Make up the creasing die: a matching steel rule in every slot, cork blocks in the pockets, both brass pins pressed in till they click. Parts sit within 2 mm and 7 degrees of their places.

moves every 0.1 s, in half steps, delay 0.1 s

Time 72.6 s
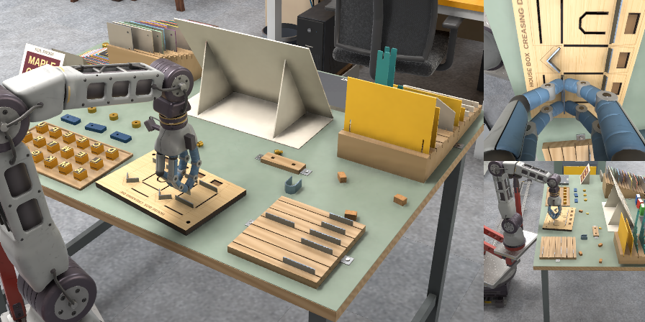C532 R460713578502600501563498578000t518493646i518506646m482506646r482493646e390637514

R428510561
R456520540
R479516518
hold
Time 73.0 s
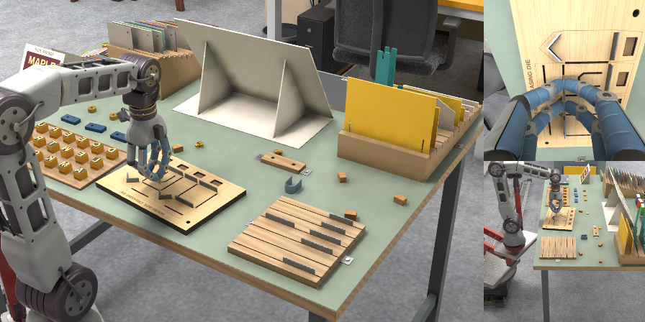C532 R444716591502600501564498576000t518493646i518506646m482506646r482493646e393637512

R499500502
R501500503502500501500
hold
hold
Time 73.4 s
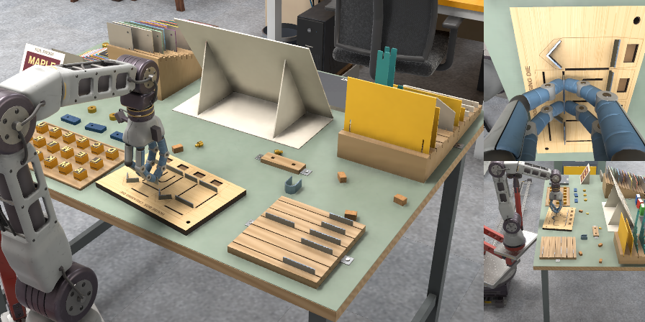C532 R443717592501600502565498576000t518493646i518506646m482506646r482493646e393637512

hold
R500504500
R500510500
R498512499
R498512499
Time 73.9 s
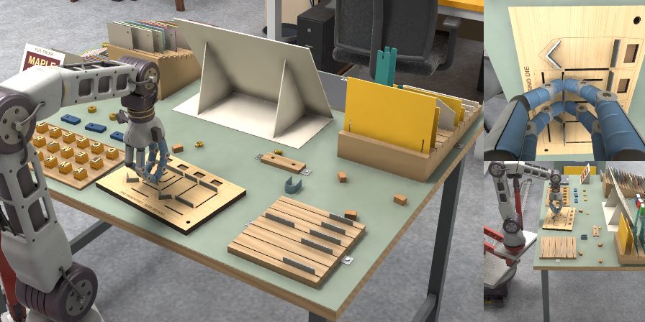C532 R443718592501600502565498576000t518493646i518506646m482506646r482493646e393637512

R500510500
R500510500
R500512500
R500512500
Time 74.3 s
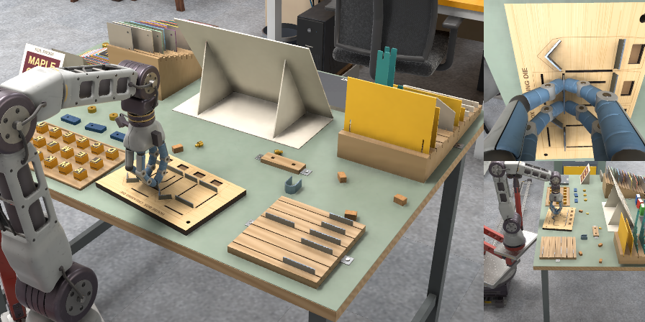C532 R442720592501600502565498576000t518493646i518506646m482506646r482493646e393637512

R500512500
hold
hold
R500500500
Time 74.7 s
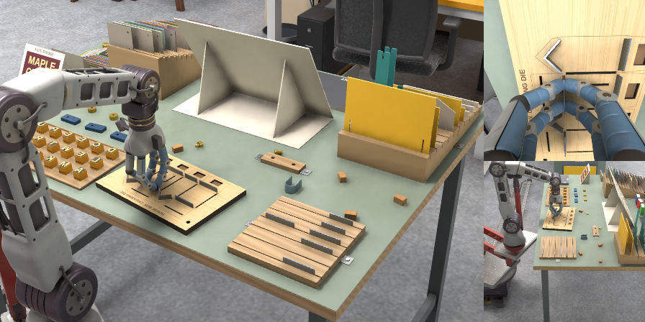C532 R442722592501600502565498576000t518493646i518506646m482506646r482493646e394637513

hold
Rt500506498i500490496m500489495r500510496
Rt500503499i500496498m500495498r500504498
R500502500t500499500i500501500m500501500r500499500
hold
Ri500501500m500501500
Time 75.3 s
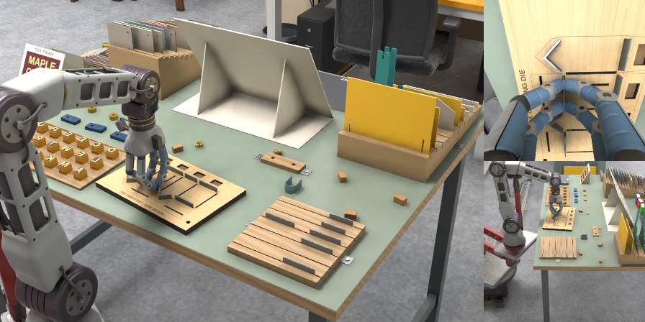C532 R442722592501600502565498576000t518492646i518507646m482507647r482492646e394637513

R500496500t500499500m500501500r500499500
R500490500t500498500i500502500m500502500r500498500
R500482500t500497500i500503500m500503500r500497500
R502476501
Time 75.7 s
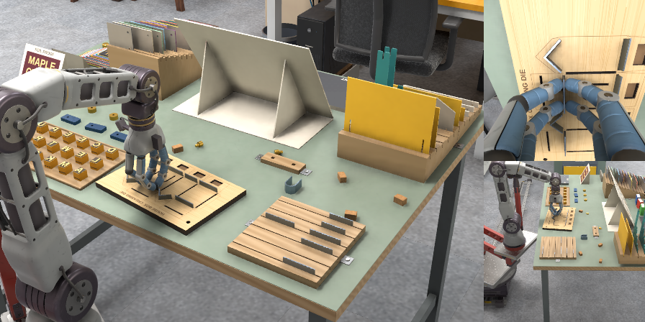C532 R442722592501600502565498576002t518491646i518509646m482508647r482490646e394637513

R513476493t500498500i500503500m500504500r500498500
R531480485
R565488469499498502500t500499500r500499500
R597496455
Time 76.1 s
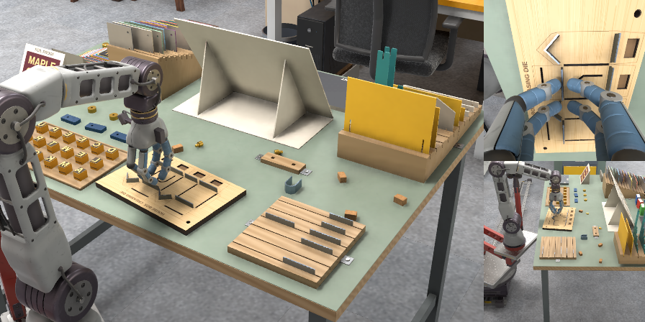C532 R446717591501600502565497576008t518488646i518512646m482512647r482488646e393637512

R619500444498496499500
R624502440498496499500
R627502439498496499500
R628502440498496499500
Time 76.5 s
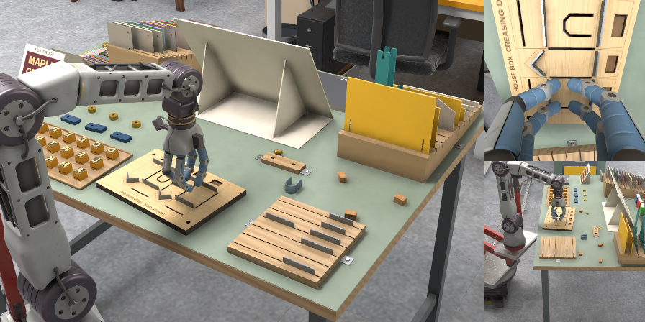C532 R469716580500600502563499578009t518488646i518512646m482513647r482487646e397637520

R628500440498496499500
R628502440498496499500
R627502439496496498500
R628502440496496498500
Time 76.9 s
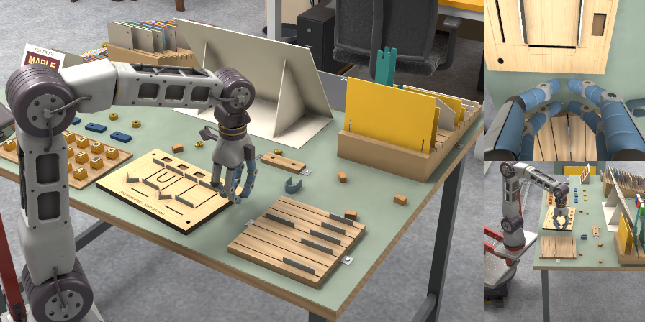C532 R496716567500600501560499580009t518488646i518512646m482513647r482487646e412637528

R628500440498496499500
R628502440500496500500
R625502443498496499500
R619502444498496499500
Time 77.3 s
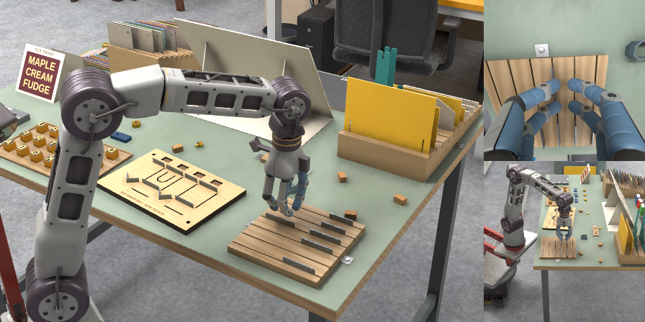C532 R523716554499600501558500582009t518488646i518512646m482513647r482487646e433642531

R592502457
R559502471
R527498488
R509500496
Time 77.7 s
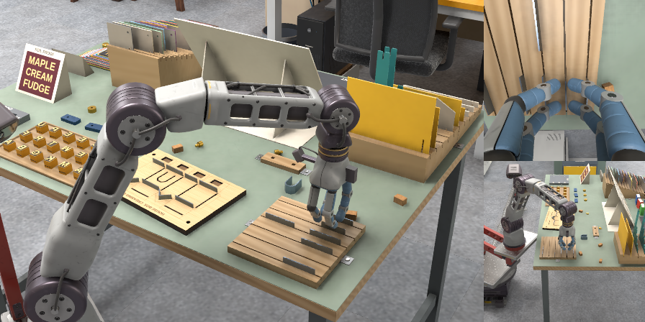C532 R543716545499600500556500583009t518488646i518512646m482513647r482487646e451650531

hold
hold
R500500500500498500500
hold
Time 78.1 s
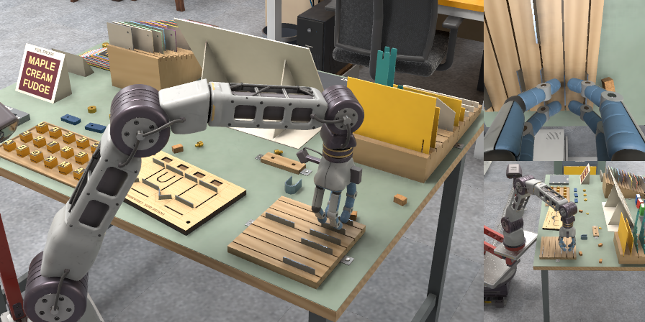C532 R545716545500600500556500583009t518488646i518512646m482513647r482487646e452650531

hold
R502508501500502500500
R502516501
R501520503
